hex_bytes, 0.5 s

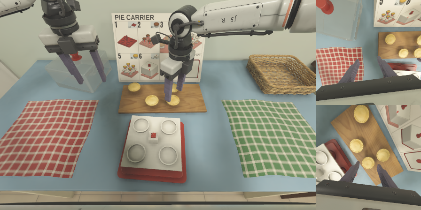R 64 395 371, 0 100 0, 65 1 76, 68. L -235 317 367, 0 100 1, 99 -1 14, 70. Base. Head 0 52. Camera 1296, 0 79 62, 100 0 0

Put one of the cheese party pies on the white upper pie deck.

7F77FFA4880080080077280080080080080080074A800800800800800
